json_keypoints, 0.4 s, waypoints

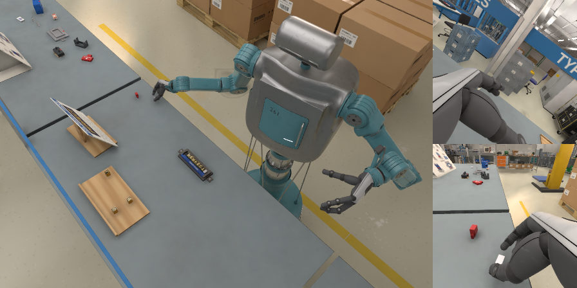R 199 -678 29, 49 -37 -79, -60 -80 0, 17, tips 15 24 125, 15 70 126, 7 44 74. L 417 281 384, 39 -89 -25, -90 -42 8, 96, tips 15 12 123, 21 -106 124, 4 -106 125. Base. Camera 1039 290 1251, -51 -34 -79, -59 80 3
{"right": {"points": [139.8, -634.0, 123.8, 210.0, -663.5, 29.3, 187.7, -693.3, 29.3], "thumb": [14.7, 24.4, 124.6], "index": [14.7, 69.7, 126.0], "middle": [6.5, 43.5, 74.0]}, "left": {"points": [370.0, 387.0, 413.4, 364.4, 256.2, 388.2, 469.3, 304.8, 379.3], "thumb": [15.1, 11.9, 123.1], "index": [21.2, -105.6, 124.3], "middle": [4.1, -106.1, 125.3]}, "base": [0.0, 0.0, 0.000]}

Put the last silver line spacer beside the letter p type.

{"right": {"points": [138.7, -633.8, 120.1, 206.7, -666.2, 25.6, 189.8, -689.1, 25.7], "thumb": [15.7, 30.4, 124.5], "index": [15.7, 61.7, 126.0], "middle": [6.4, 43.1, 73.7]}, "left": {"points": [369.0, 386.8, 413.0, 363.4, 256.1, 387.9, 468.3, 304.7, 379.0]}, "base": [-0.1, -0.2, 0.000]}
